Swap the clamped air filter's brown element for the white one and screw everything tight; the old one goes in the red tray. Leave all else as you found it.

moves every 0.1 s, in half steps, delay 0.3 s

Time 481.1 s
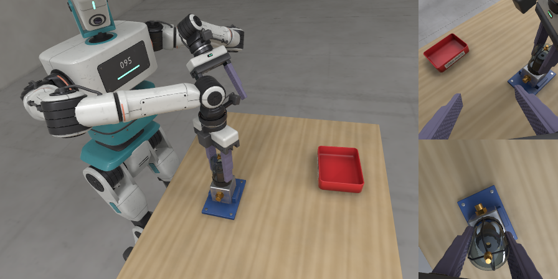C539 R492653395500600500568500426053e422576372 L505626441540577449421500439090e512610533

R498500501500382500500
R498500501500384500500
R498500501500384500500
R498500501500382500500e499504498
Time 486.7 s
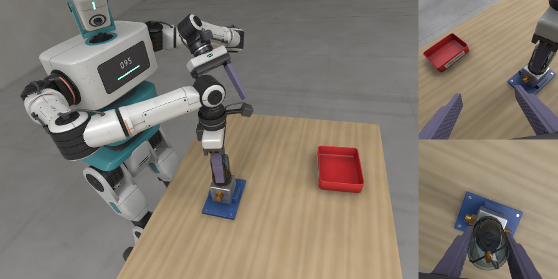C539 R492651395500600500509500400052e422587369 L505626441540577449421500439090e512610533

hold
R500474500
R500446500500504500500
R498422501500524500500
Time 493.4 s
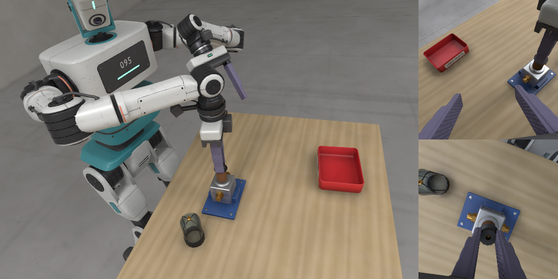C539 R492646395500600500491500600025e421579370 L505626441540577449421500439090e512610533

R499502503501388502500
R499502503500386500500
R499502503500386500500e500500500
R499502503500388500500
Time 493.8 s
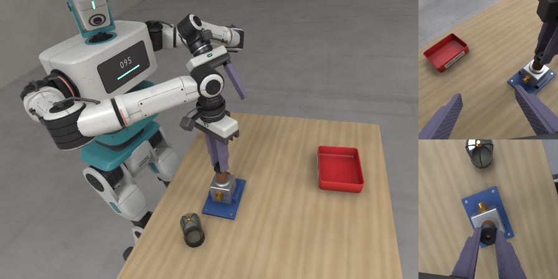C539 R492646395500600500419500558025e421582370 L505626441540577449421500439090e512610533

R499502503500388500500
R499502503500386500500
R499502503500386500500
R499502503500386500500
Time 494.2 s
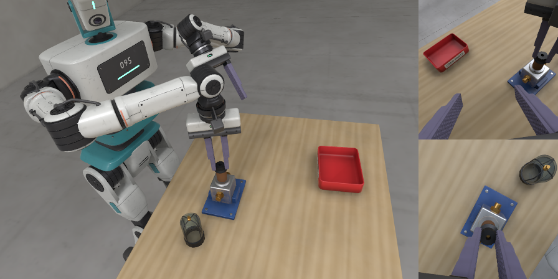C539 R492646395500600500403500477025e422583370 L505626441540577449421500439090e512610533

R498502501500388500500
R498502501500388500500
R498502501500394500500
R498502501500434500500
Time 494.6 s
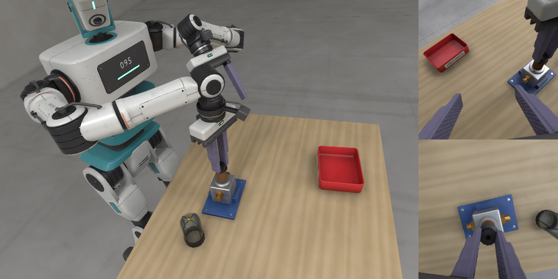C539 R492646395500600500454500411025e422584370 L505626441540577449421500439090e512610532

R498502501500476500500
hold
hold
R498502501500500500511
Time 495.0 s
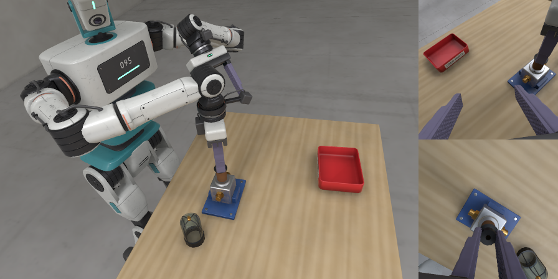C539 R492646395500600500512500401025e422585370 L505626441540577449421500439090e512610532

hold
hold
hold
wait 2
R500500500500506500500
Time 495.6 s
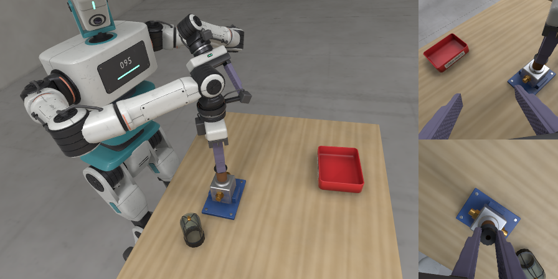C539 R492646395500600500513500401028e422585370 L505626441540577449421500439090e512610532

R500498500500546500500
R500498500500588500500e498488501
R500500500500606500500
R500500500500610500500
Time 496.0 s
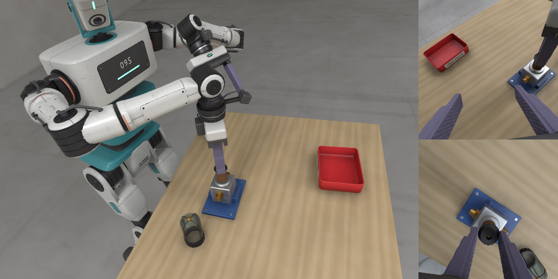C539 R492646396500600500497500400036e422585370 L505626441540577449421500439090e512610532

R499500498500610500500
R499500498500610500500
R500500500500610500500
R501500502500610500500
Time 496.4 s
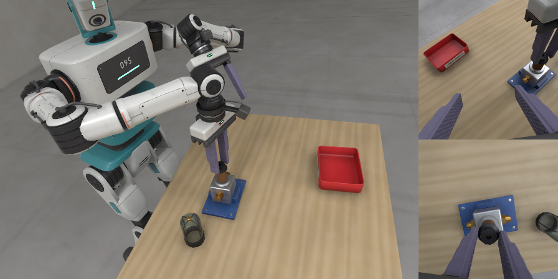C539 R492646395500600500425500434036e422583370 L505626441540577449421500439090e512610532

R501500502500608500500
R500500500500608500500
R500500500500610500500e498488501
R500500500500610500500
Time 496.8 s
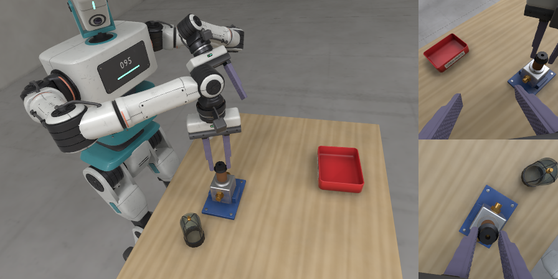C539 R492646396500600500401500513036e422583370 L505626441540577449421500439090e512610532

R500500500500610500500
R500500500500610500500
R500500500500610500500
R500500500500610500500
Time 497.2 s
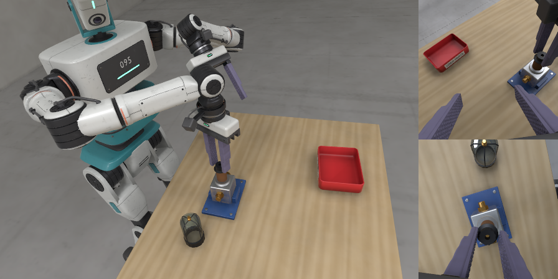C539 R492646396500600500444500583036e422580370 L505626441540577449421500439090e512610533

R500500500500608500500e497482503
R500500500500608500500
R500498500500610500500
R500500500500610500500
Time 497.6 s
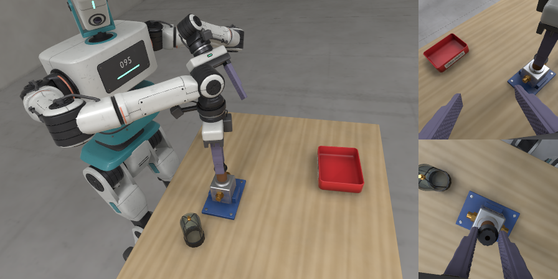C539 R492646395500600500525500597036e421578371 L505626441540577449421500439090e512610533

R499500498498610501500
R500500500498610501500
R501500502500608500500
R500500500500608500500
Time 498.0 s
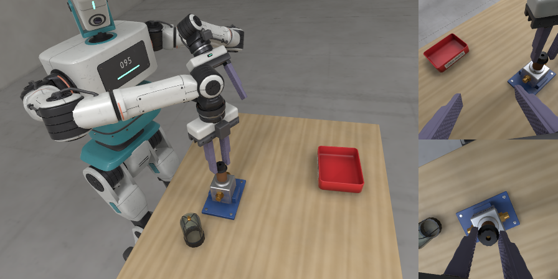C539 R492646395500600500589500546036e421576371 L505626441540577449421500439090e512610533

R500500500500610500500
R500500500500602500478
R500500500500562500500
R500500500500522500500
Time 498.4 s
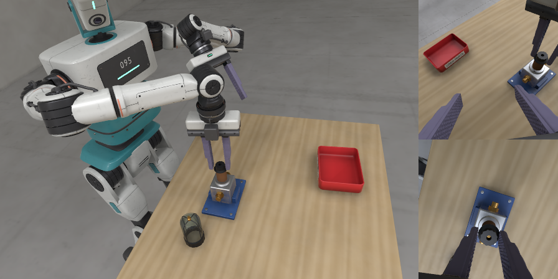C539 R492646395500600500593500464036e421573372 L505626441540577449421500439090e512610533

hold
hold
hold
R498500501501490502500
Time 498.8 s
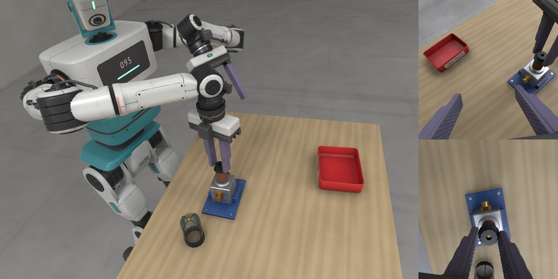C539 R492646395500600500579500439025e421573372 L505626441540577449421500439090e512610533

R498500501501452502500
R498500501500410500500
R498500501500392500500
R498500501500390500500
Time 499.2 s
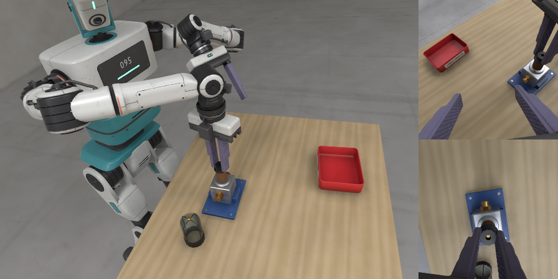C539 R492646395500600500588500453025e421573372 L505626441540577449421500439090e512610533

R498500501500390500500
R498500501500390500500e502504499
R498500501500388500500
R498500501500388500500
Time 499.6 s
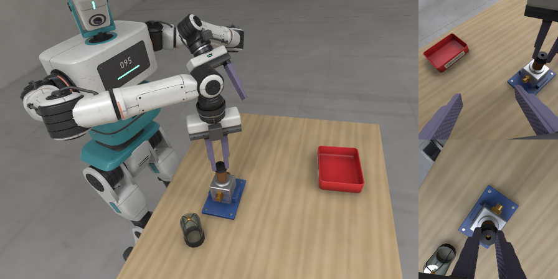C539 R492646395500600500594500534025e421576371 L505626441540577449421500439090e512610533

R498500501500390500500
R498500501500390500500
R498500501500388500500
R498500501500388500500
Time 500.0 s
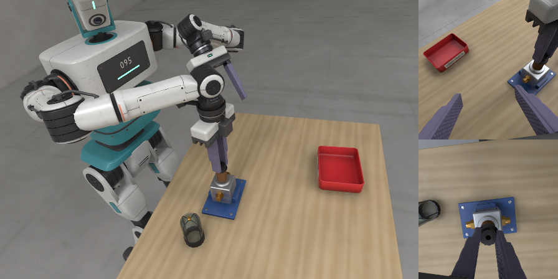C539 R492646395500600500537500593025e421578370 L505626441540577449421500439090e512610533

R498500501500390500500
R498500501500390500500
R498500501500388500500
R498500501500388500500e500500500
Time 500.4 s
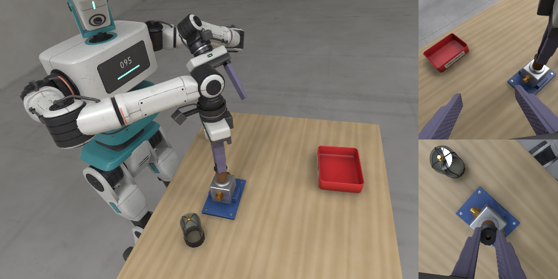C539 R492646395500600500454500589025e421581370 L505626441540577449421500439090e512610533

R498500501500388500500
R498500501500388500500
R498500501500390500500
R498500501500390500500
